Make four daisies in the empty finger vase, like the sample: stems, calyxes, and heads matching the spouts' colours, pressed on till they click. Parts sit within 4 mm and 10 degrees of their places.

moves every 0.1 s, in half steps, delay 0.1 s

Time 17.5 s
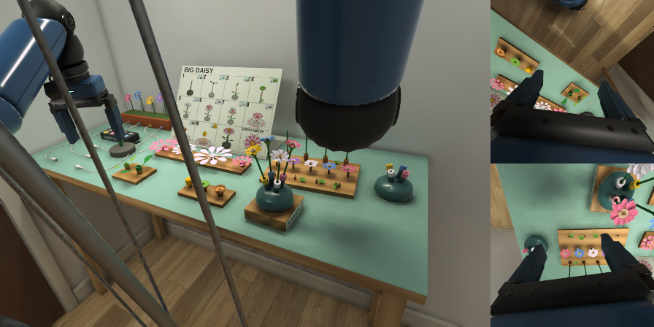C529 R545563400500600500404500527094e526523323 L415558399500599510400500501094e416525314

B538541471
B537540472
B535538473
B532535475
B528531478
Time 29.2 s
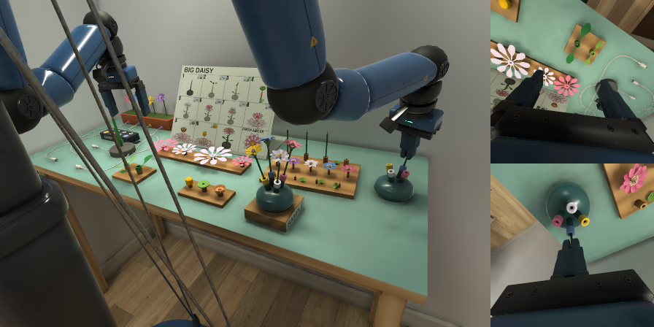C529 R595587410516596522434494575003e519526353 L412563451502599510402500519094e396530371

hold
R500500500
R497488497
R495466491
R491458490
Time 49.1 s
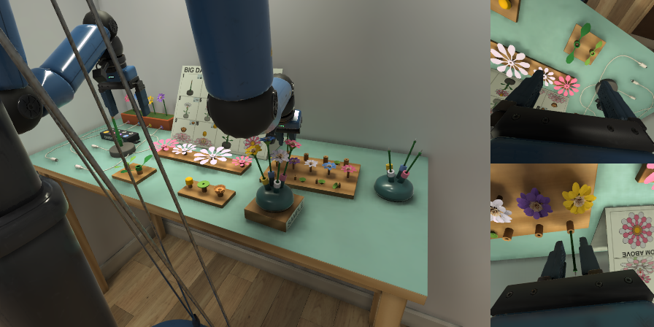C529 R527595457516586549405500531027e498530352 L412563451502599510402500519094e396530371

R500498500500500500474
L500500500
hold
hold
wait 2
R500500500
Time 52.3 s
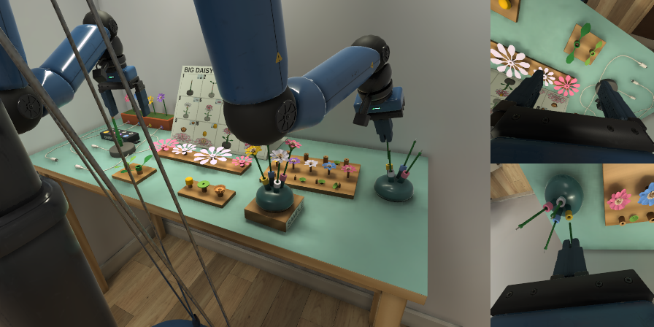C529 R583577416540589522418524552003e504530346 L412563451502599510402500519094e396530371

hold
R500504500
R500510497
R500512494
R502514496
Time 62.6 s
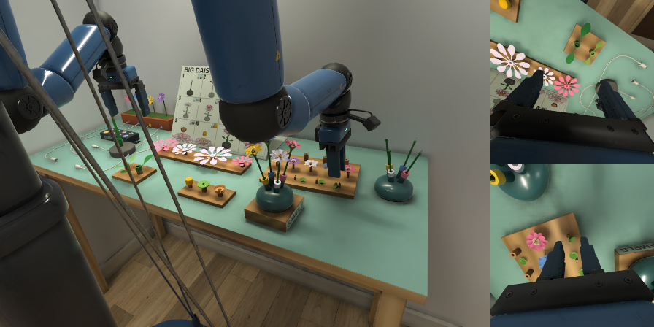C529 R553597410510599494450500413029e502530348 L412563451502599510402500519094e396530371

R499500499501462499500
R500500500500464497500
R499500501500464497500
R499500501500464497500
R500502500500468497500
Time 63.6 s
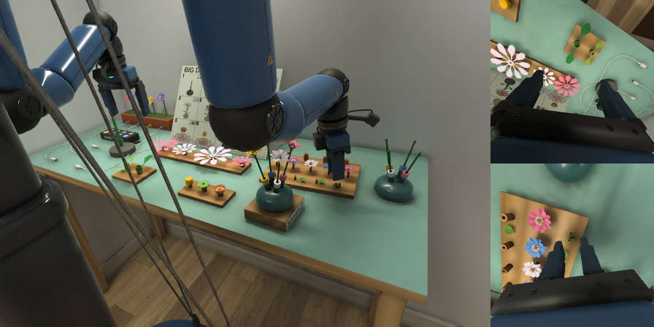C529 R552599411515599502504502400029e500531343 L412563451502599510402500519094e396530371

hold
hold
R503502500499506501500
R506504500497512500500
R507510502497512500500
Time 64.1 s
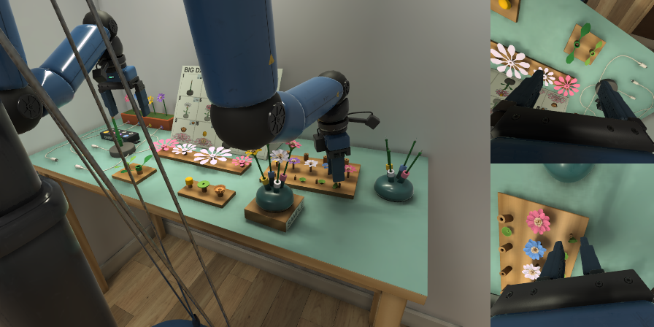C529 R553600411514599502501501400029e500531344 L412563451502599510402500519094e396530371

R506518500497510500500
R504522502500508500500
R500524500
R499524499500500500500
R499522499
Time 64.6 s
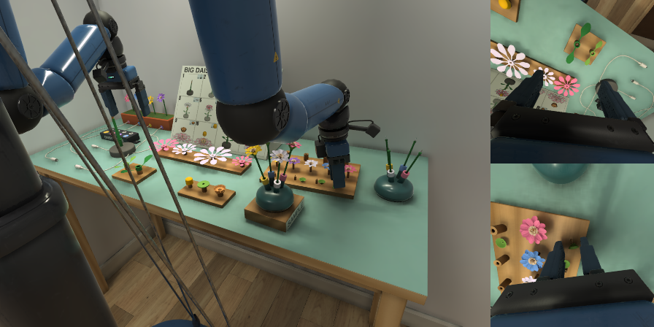C529 R554606411515599500494500400029e502530346 L412563451502599510402500519094e396530371

R500514500
hold
hold
R500500500500500500495
R500500500
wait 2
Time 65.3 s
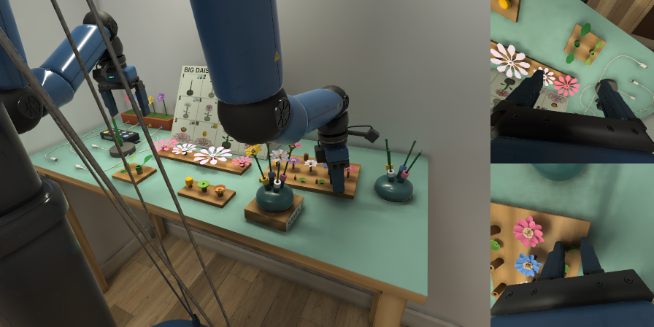C529 R554608411515599499495500400029e502530347 L412563451502599510402500519094e396530371

R500498500500500500495
hold
R500500500500500500495
hold
R500500500500500500495
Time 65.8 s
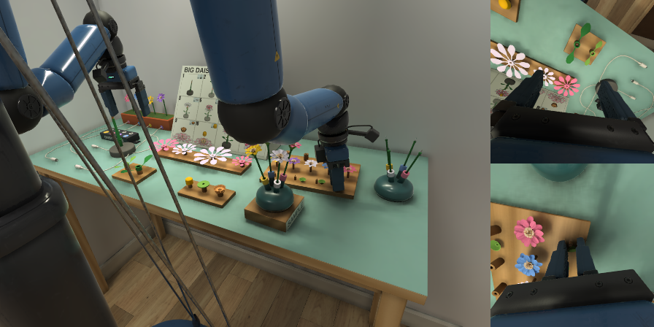C529 R554608411515599499495500400018e502530347 L412563451502599510402500519094e396530371

hold
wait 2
R500476500
R500454500
R504450499501502501500
R509454498504508504500
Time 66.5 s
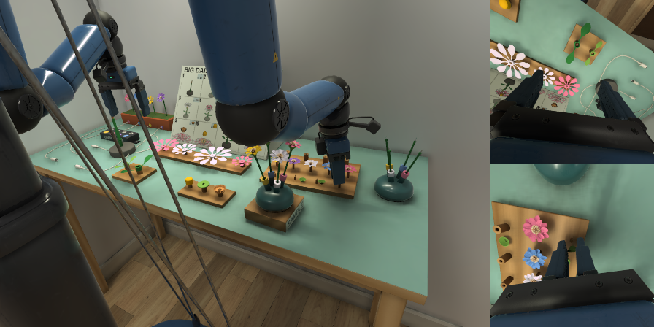C529 R554602411515599500494500400018e501530346 L412563451502599510402500519094e396530371

R517454498508516506500
R523452498512522508500
R524452500515528511500
R524456500515530513500
R524460500515528516500
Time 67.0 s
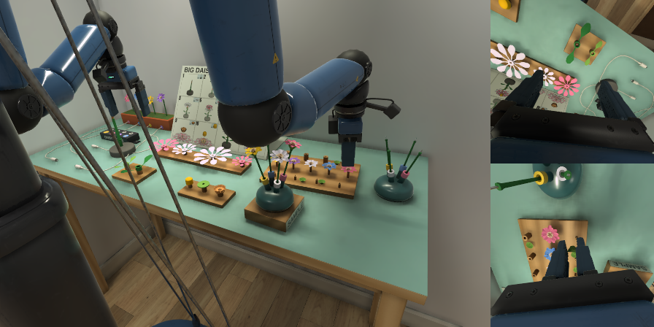C529 R559589411508599508475510404018e502530345 L412563451502599510402500519094e396530371

R524464500513528515500
R523466501513530515500
R523468501512530516500
R524470500512528516500
R524470500513528518500
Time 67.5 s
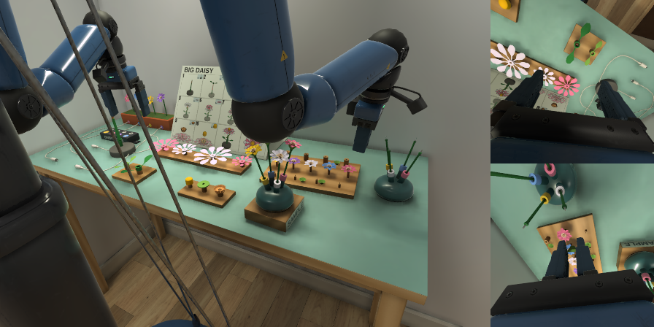C529 R566579411497598520447516416018e507530347 L412563451502599510402500519094e396530371

R523472501512528519500
R525474501509528519500
R528474501509528519500
R528476501510526520500
R530478503509526522500
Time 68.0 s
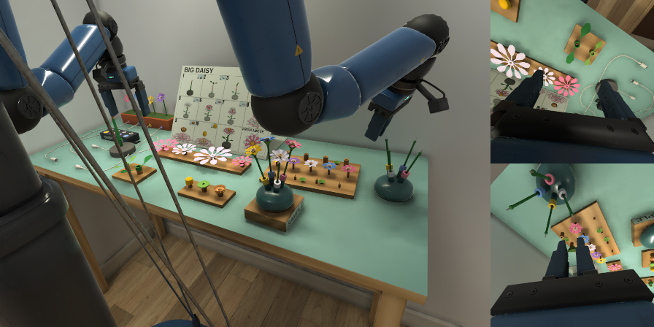C529 R573572411487593533425512435018e514528349 L412563451502599510402500519094e396530371

R531480501507528523500
R534484502507526523500
R537486502507526523500
R538488503507526523500
R541492503506526524500
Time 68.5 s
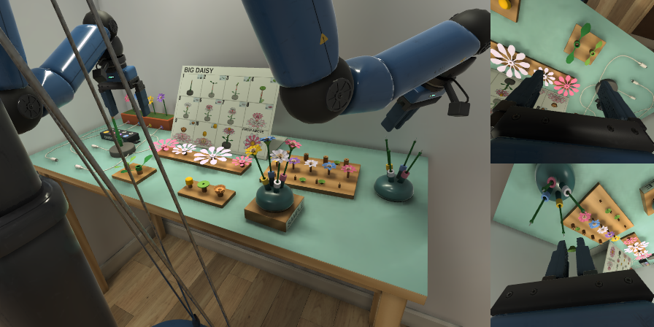C529 R582567412476586545410497457018e524525351 L412563451502599510402500519094e396530371

R544496503506524524500
R547500504506524524500
R549508504503522524500
R549516504503520521500
R542522502502514514500
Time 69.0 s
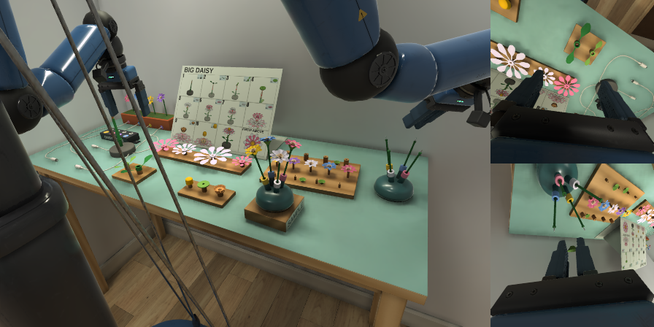C529 R595568413468577555405476477018e538519352 L412563451502599510402500519094e396530371

R528526501501508507500
R511526498
R499522496
R494514497
hold
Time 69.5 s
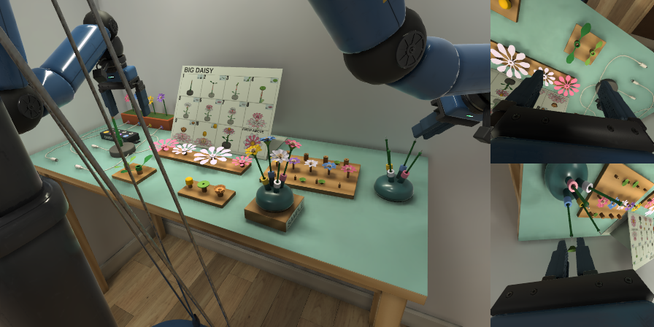C529 R600574413467575557406472482018e545513353 L412563451502599510402500519094e396530371

hold
hold
R500502500
R499504499
R497506497
R497506497
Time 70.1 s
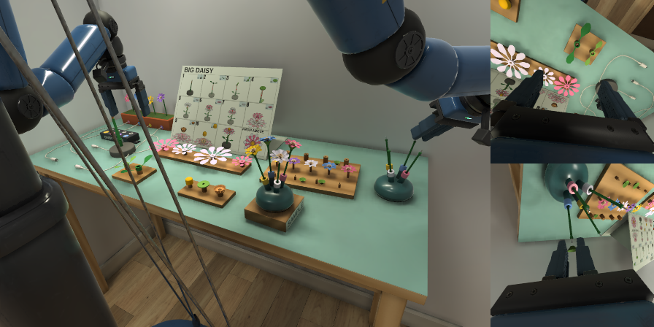C529 R600575413467575557406472482018e545514353 L412563451502599510402500519094e396530371

R499508499
R497510500
hold
hold
hold
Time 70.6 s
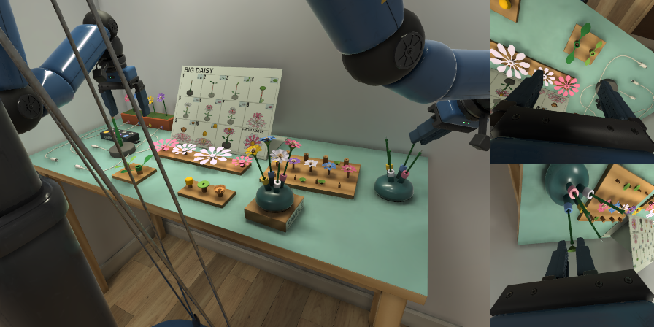C529 R599577412467575557406472482018e545514353 L412563451502599510402500519094e396530371

R497504497
R497506497500500500511
R499504499
hold
hold
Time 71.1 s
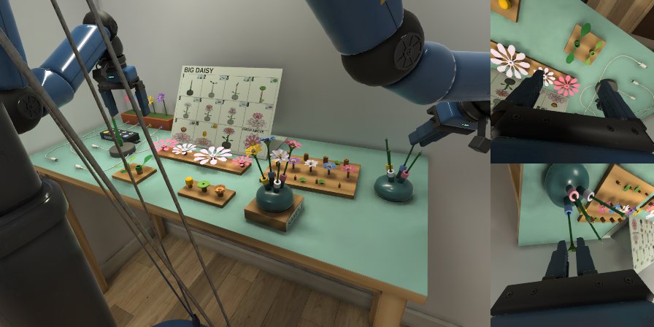C529 R599578412467575557406472482018e545514353 L412563451502599510402500519094e396530371

hold
hold
R500496500
R504482502
R507466505
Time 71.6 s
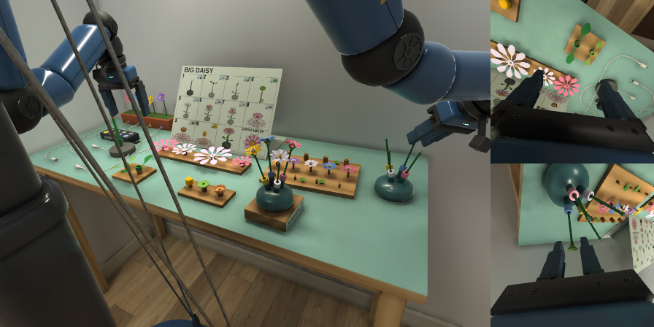C529 R599577412467575557406472482029e545514353 L412563451502599510402500519094e396530371

R494460500499498499500
R472462493497494494500
R440464490496486487500
R417468492494480481500
R409484499493476477500
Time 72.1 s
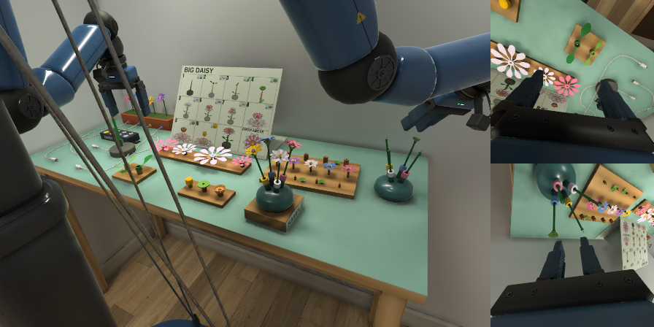C529 R591567411469579553405478476029e537519352 L412563451502599510402500519094e396530371

R412502507491474476500
R420518513490472477500
R428526517490472480500
R434532517490472480500
R438536516490472480500
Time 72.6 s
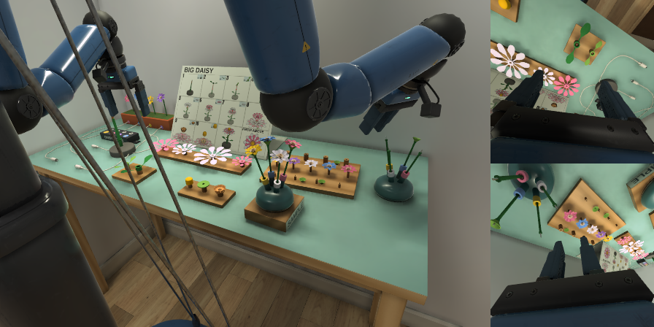C529 R569570414476589538411496454029e517527349 L412563451502599510402500519094e396530371

R438538516488470481500
R438540516487470482500
R437542517487470485500
R437546517487470485500
R430552515485470487500
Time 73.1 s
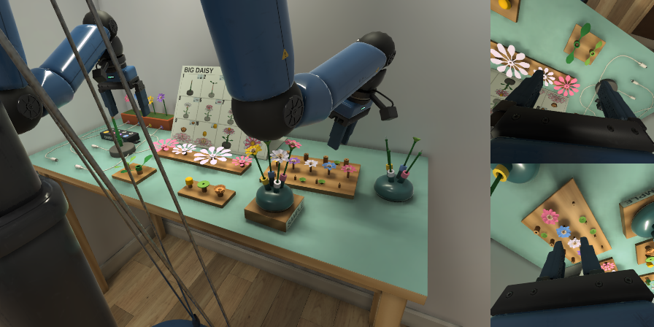C529 R551581418484596521428503431029e507529348 L412563451502599510402500519094e396530371

R424554515486470488500
R427554512489476491500
R436552507492484494500
R460544504494492497500
R483532502
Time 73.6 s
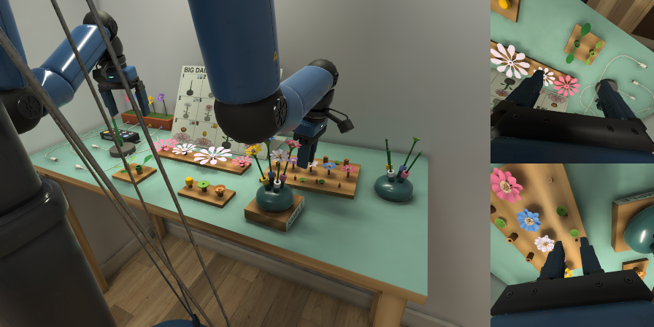C529 R533596421490599506445500417029e501530348 L412563451502599510402500519094e396530371

R496518501
hold
hold
hold
R499510499
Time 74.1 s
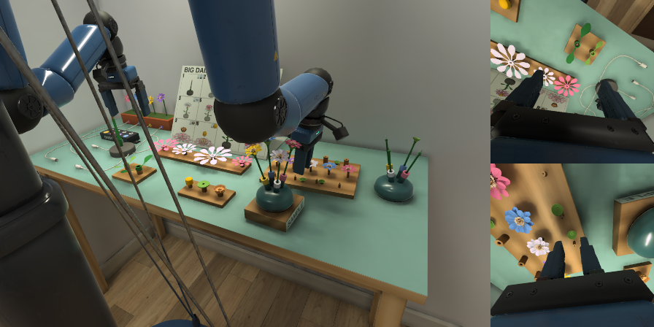C529 R532600422490599506445500417029e501530348 L412563451502599510402500519094e396530371

R499520499
R499524499
R500524500
R500526500
R500524500
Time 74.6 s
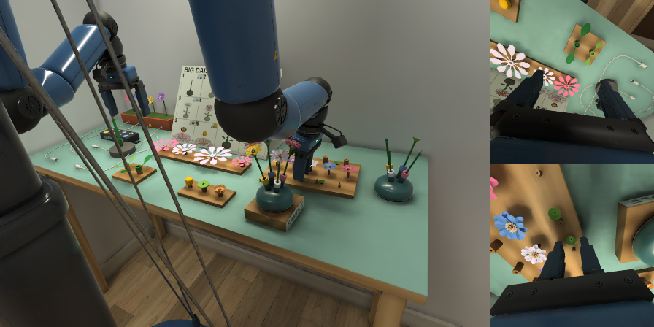C529 R532606421490599506445499417029e501530348 L412563451502599510402500519094e396530371

R500514500
hold
hold
R499498499500498500495
hold
R500500500500500500500
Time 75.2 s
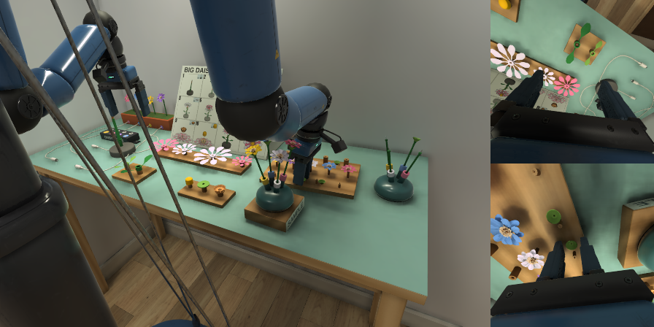C529 R531608421490599506446500416029e501530349 L412563451502599510402500519094e396530371

hold
R500500500500500500495
hold
R500500500500500500495
hold
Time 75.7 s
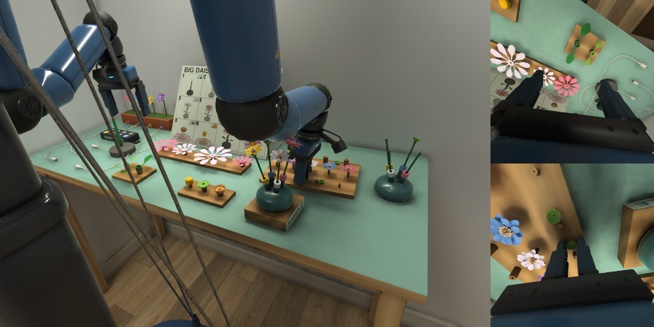C529 R531608421490599506445500416018e501530349 L412563451502599510402500519094e396530371

hold
hold
R500476500500500500495
R501454499
R506454497
R512462495500504500500
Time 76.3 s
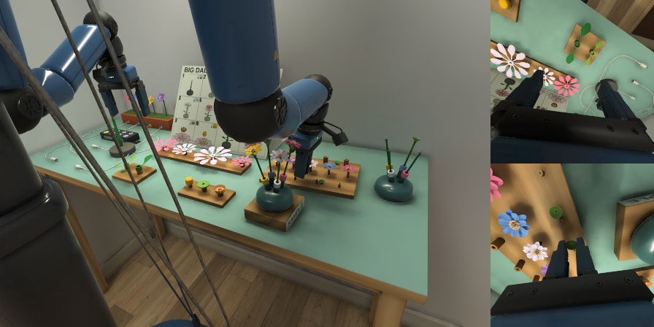C529 R532602421490599506445500416018e501530348 L412563451502599510402500519094e396530371

R530458489501514501500
R545450481504522502500
R551448475504528502500
R551450473504534502500
R548454472506536503500
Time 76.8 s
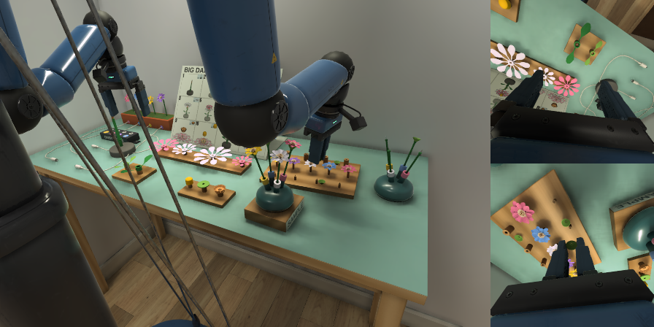C529 R542589417490599511431501428018e501530345 L412563451502599510402500519094e396530371

R544458474504534504500
R542462475504534504500
R542464475505534506500
R539466475505534506500
R541468476505534506500
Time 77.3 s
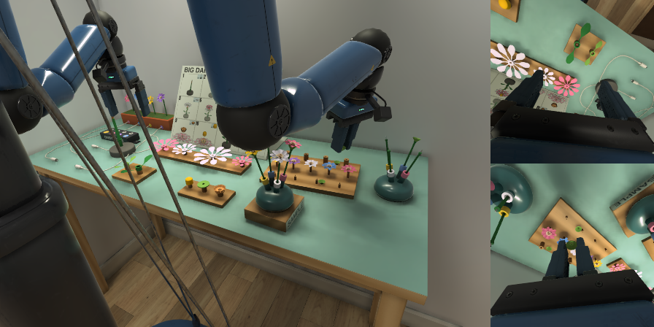C529 R554578409490598520411500455018e502531343 L412563451502599510402500519094e396530371

R542470475505534506500
R542472475504534507500
R544472477505534509500
R545474475505534509500
R551478475505534509500
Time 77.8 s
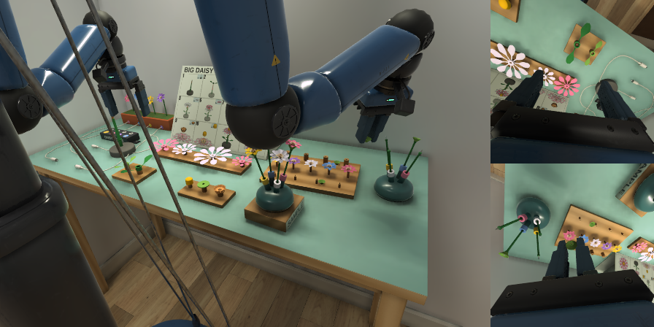C529 R566570402491596528401495486018e505530343 L412563451502599510402500519094e396530371

R555480477505534509500
R560486477507534510500
R567490479507532510500
R576500485504532510500
R580510492504530510500
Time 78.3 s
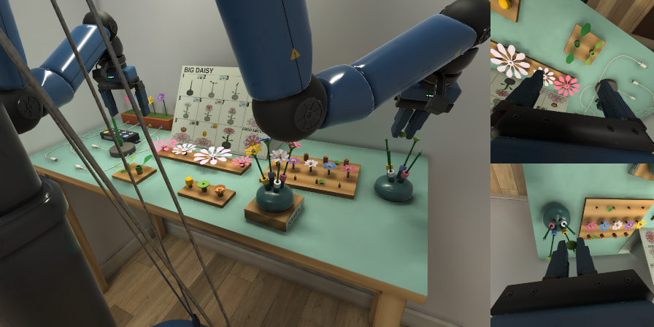C529 R583566396492593536403485517018e514529345 L412563451502599510402500519094e396530371

R567520499504520507500
R544526503501508501500
R520526507
R503522506
R497512506
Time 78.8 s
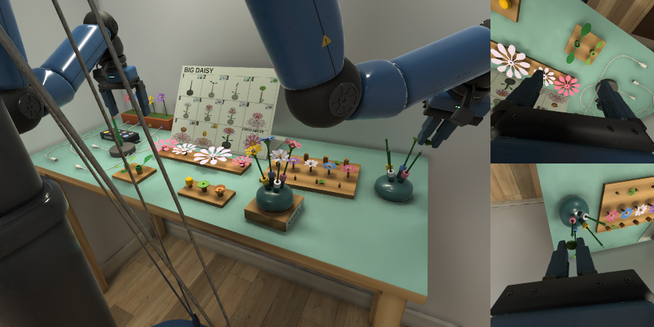C529 R596572397493592538406481529018e525525347 L412563451502599510402500519094e396530371

hold
hold
hold
R500504500
R499508501
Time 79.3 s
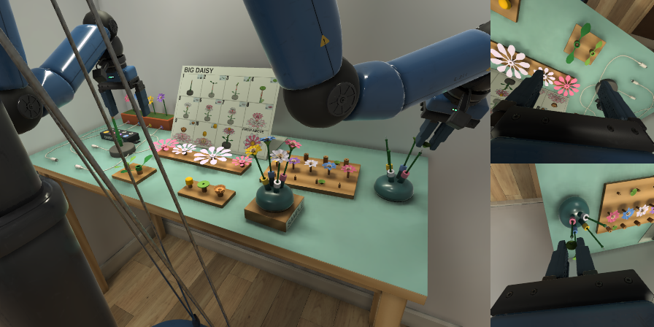C529 R595573397493592538406481529018e525525347 L412563451502599510402500519094e396530371

R499508501
R499506501500502500500
R499506501
R497508503
R499506501
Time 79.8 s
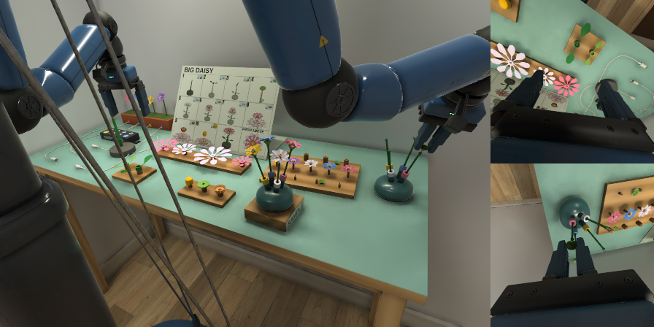C529 R595575398493592538406481530018e524525347 L412563451502599510402500519094e396530371

hold
hold
hold
R499504501
R497508503500500500512
hold
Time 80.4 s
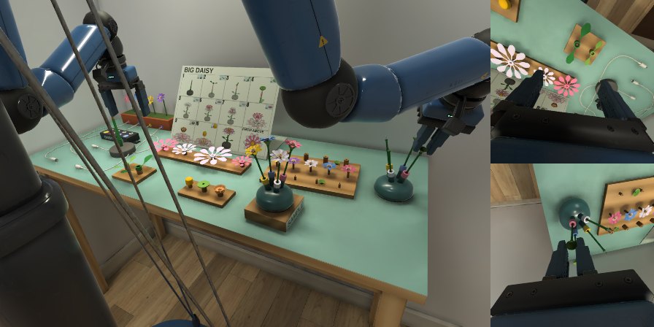C529 R595577398493592538406481530018e524525347 L412563451502599510402500519094e396530371

hold
hold
hold
hold
R501496499
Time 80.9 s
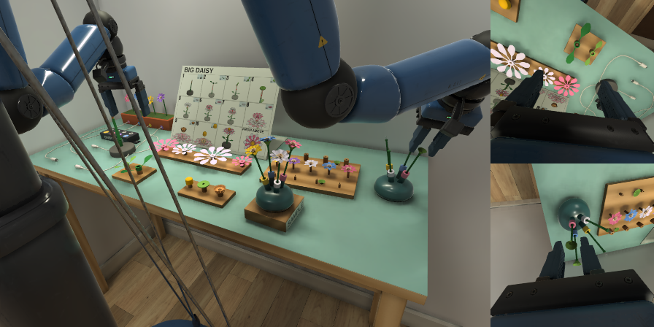C529 R595577398493592538406481530030e524526347 L412563451502599510402500519094e396530371

R503482494
R505466493
R494462500499502501500
R478466509497508503500
R460468518493516507500
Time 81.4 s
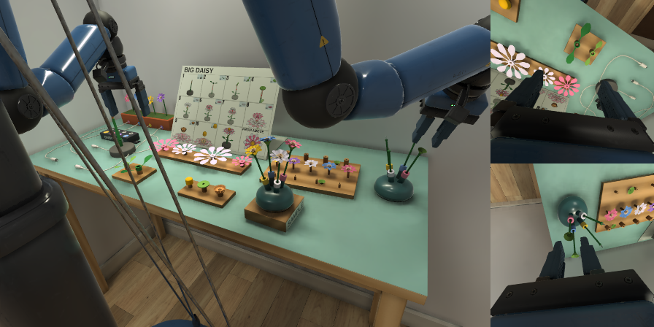C529 R594570398493592538407481531030e524525347 L412563451502599510402500519094e396530371

R448470523490524509500
R445478526488530511500
R444490524488532511500
R447500522487532509500
R450508516487532509500
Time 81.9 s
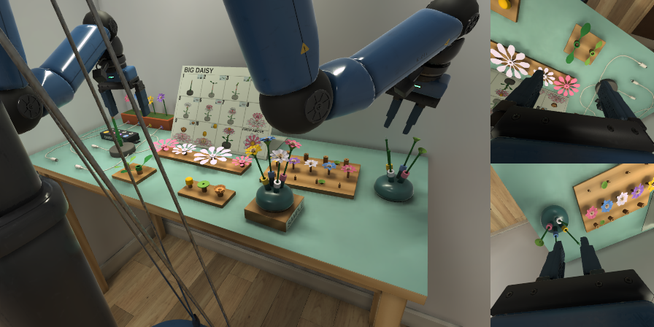C529 R580565404494595530420478556030e517528348 L412563451502599510402500519094e396530371

R454514515488532508500
R455520514490532507500
R458522514488532505500
R460526512487532506500
R461528511488534505500
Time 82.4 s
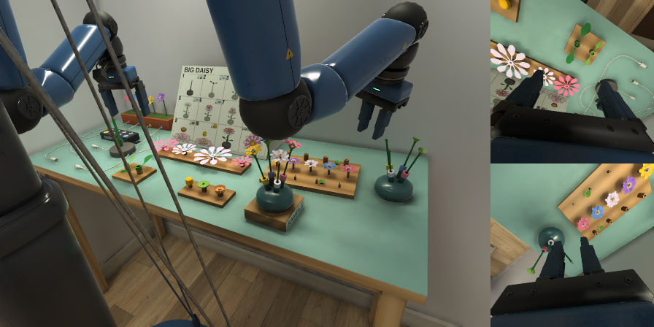C529 R567570408496598519443482580030e509529348 L412563451502599510402500519094e396530371

R464530511489534502500
R464534511489534502500
R464536511490534504500
R464538511490534501500
R463540512490534501500
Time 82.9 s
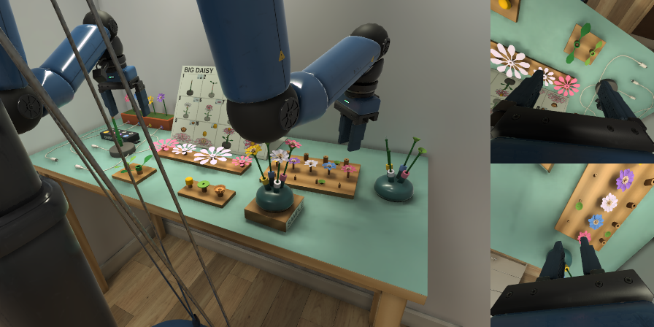C529 R557579411498600510473490596030e505530347 L412563451502599510402500519094e396530371

R461546514490532501500
R460550515492532500500
R460554518493530498500
R462556518493524498500
R475546512
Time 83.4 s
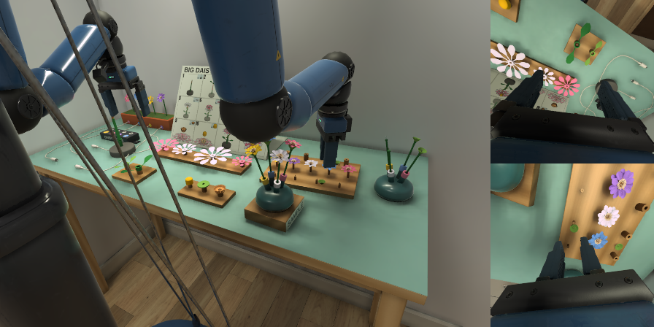C529 R546593416500600501502499600030e503530348 L412563451502599510402500519094e396530371

R488534505500504500500
R497518503
hold
hold
hold
hold
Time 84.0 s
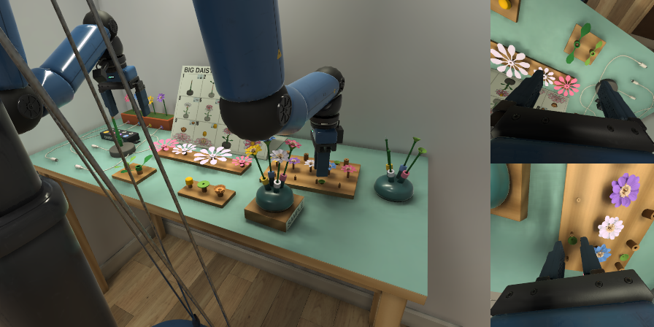C529 R544600417500600500506500600030e503530349 L412563451502599510402500519094e396530371

R499512499
R497524497
R499526496
R500526500
R500526500
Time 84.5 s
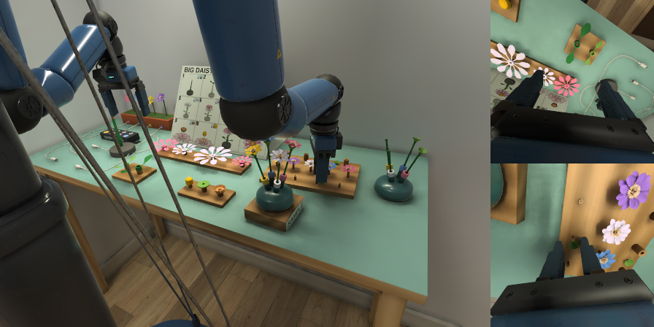C529 R544604416500600500506500600030e503530349 L412563451502599510402500519094e396530371

R500524500
R500514500
R500504500
hold
R499500499500500500495
hold
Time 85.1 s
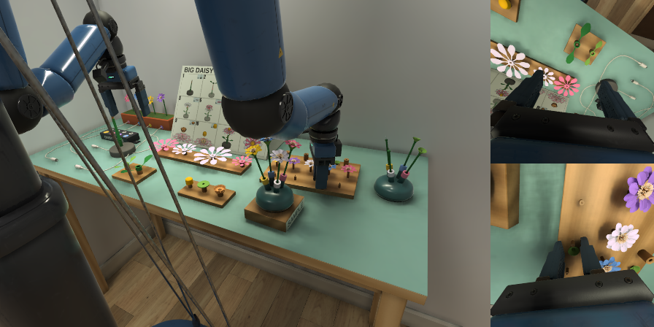C529 R544609417500600500506500600030e503530351 L412563451502599510402500519094e396530371

hold
hold
R500498500500500500495
hold
R500500500500500500495
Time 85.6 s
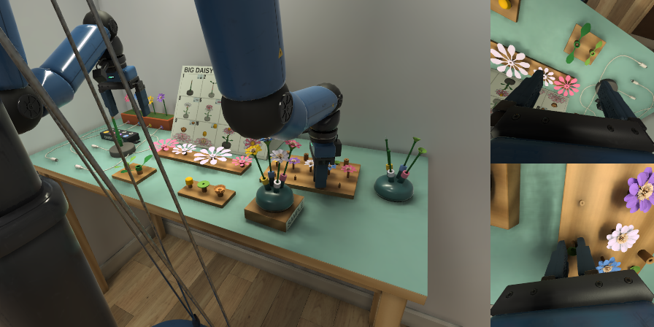C529 R543609417500600500506500600020e503530350 L412563451502599510402500519094e396530371

hold
hold
hold
R500478500500500500495
R501456499
R503454497
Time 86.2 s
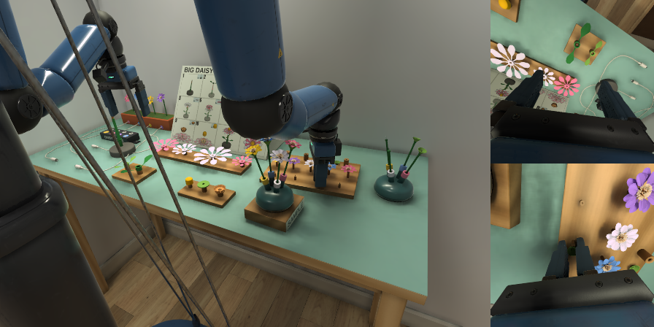C529 R543607416500600500506500600018e503530350 L412563451502599510402500519094e396530371

R507460493500498500500
R518454484503490494500
R528446474506482489500
R534442469506478486500
R537442466506474483500
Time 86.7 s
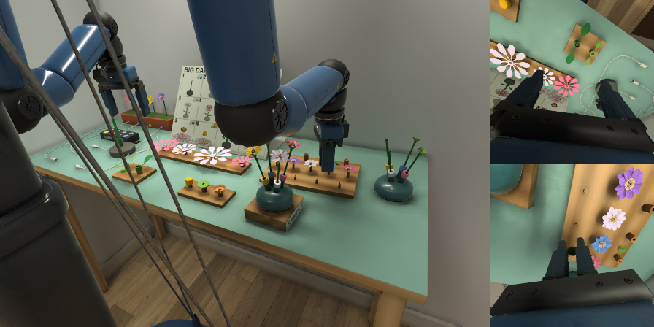C529 R547593413504600503498497600018e501530345 L412563451502599510402500519094e396530371

R541446471505472482500
R546450474504472480500
R553454476501472480500
R559456476501472480500
R568462476501474483500
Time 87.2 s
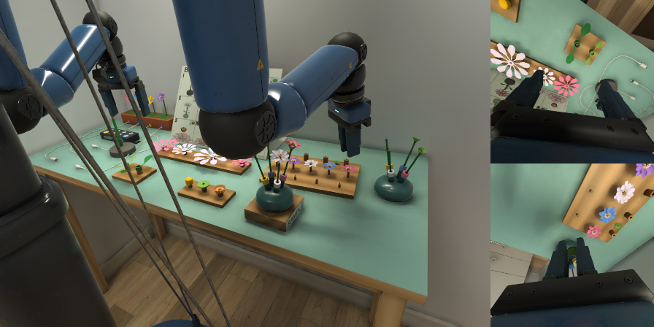C529 R559579405519598511471495596018e497531339 L412563451502599510402500519094e396530371

R570468476498478486500
R557480483499486490500
R540494491500492494500
R521510497
R510518502
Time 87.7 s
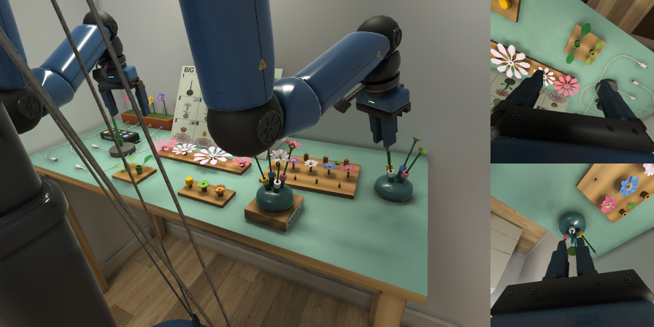C529 R575572400528595515455499589018e499531340 L412563451502599510402500519094e396530371

R503512503
hold
hold
hold
R499502501
R497506503
